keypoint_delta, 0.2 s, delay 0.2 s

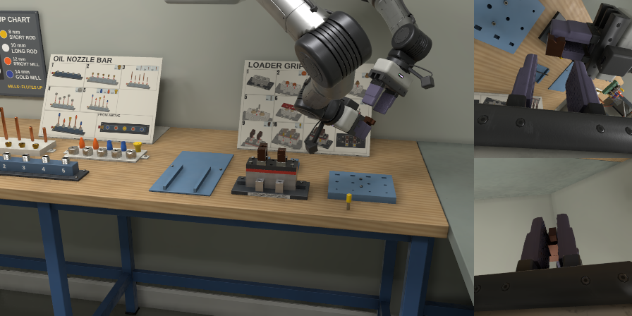R 308 394 1227, 76 55 35, -42 0 91, 13. L 345 334 1254, -50 84 -23, -76 -55 -35, 36. Base. Camera 573, 0 36 93, 100 0 0

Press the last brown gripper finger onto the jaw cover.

R500500500494499512505500488 L497508495500499499500499499 B500500500
